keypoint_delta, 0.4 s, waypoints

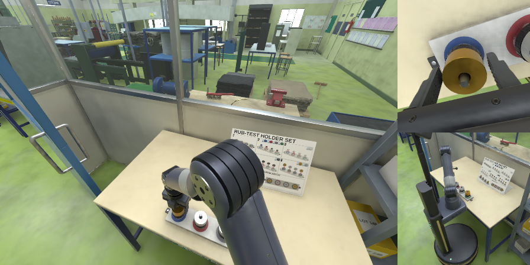R -92 681 327, 0 100 -1, 93 0 -37, 67. Base. Camera 753, 0 61 79, 100 0 0

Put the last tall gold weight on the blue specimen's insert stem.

R501473500499501499499501499 B500500500
